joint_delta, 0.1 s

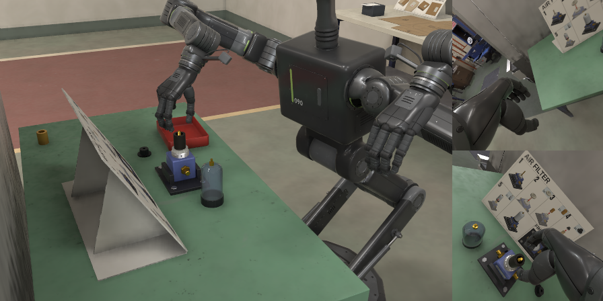R joints 130 34 -101 112 -99 72 -109, 498 -66 168, -1 0 -100, 98 18 -1, 50, tips 15 14 124, 24 79 125, 6 79 125, -10 40 66, -22 39 60. L joints 18 81 44 115 89 -107 20, 350 458 242, 0 0 -100, -100 0 0, 52, tips 15 -13 124, 21 -80 125, 4 -80 125, -12 -81 122, -28 -83 109. Torso joints 183. Base. Camera 1032 918 652, -51 -73 -45, -82 57 0

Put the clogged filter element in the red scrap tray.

R471502482522453482532488t500508500i500492500m500491500r500500500l500500500 L500499500500500500500501t501500500i500500500m500500500r500501500
